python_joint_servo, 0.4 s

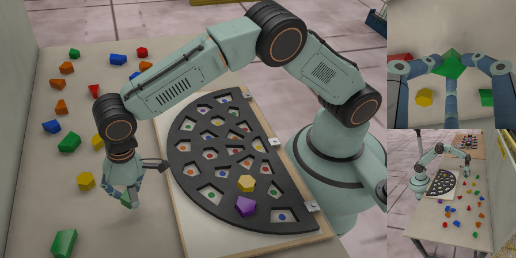R joints -8 39 71 -1 64 -35, 598 87 66, 0 0 -100, 72 69 0, 32, tips 0 -24 146, 21 12 146, -21 12 146. Torso joints 308. Base. Camera 576 585 742, -19 -70 -69, -97 24 2
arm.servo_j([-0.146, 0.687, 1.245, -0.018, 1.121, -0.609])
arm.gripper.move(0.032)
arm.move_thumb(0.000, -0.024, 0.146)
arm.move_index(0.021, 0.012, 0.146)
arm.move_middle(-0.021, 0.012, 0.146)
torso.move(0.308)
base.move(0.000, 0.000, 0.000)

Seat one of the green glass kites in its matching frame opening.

arm.servo_j([-0.073, 0.500, 1.548, -0.009, 0.996, -0.234])
arm.gripper.move(0.018)
arm.move_thumb(0.000, -0.017, 0.143)
arm.move_index(0.010, 0.007, 0.142)
arm.move_middle(-0.010, 0.006, 0.142)
